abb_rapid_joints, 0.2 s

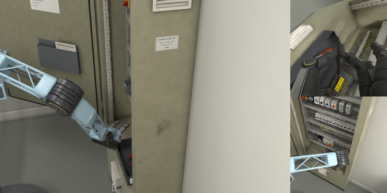R joints 47 94 32 95 -97 -16 -1, 691 19 164, 42 63 -65, 44 49 75, 3, tips 0 -15 175, 30 94 176, 0 12 178, -30 97 176. Torso joints 739. Camera 390 -1497 1465, 25 80 -55, 96 -29 1
MoveAbsJ [46.6,94.2,32.0,95.4,-96.8,-16.0,-1.0], vmax, fine, tool0;
g_MoveTo 3.2;
Set_thumb [0.0,-14.8,175.3];
Set_index [30.3,94.0,176.0];
Set_middle [0.0,11.7,177.6];
Set_ring [-30.3,97.3,175.7];
Set_torso [739.5];

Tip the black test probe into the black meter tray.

MoveAbsJ [40.3,91.4,26.9,91.8,-105.6,-20.6,13.1], vmax, fine, tool0;
g_MoveTo 0.0;
Set_thumb [0.0,-1.1,169.4];
Set_index [30.3,94.0,175.9];
Set_middle [0.0,-9.1,167.4];
Set_ring [-30.3,97.1,175.8];
Set_torso [738.4];
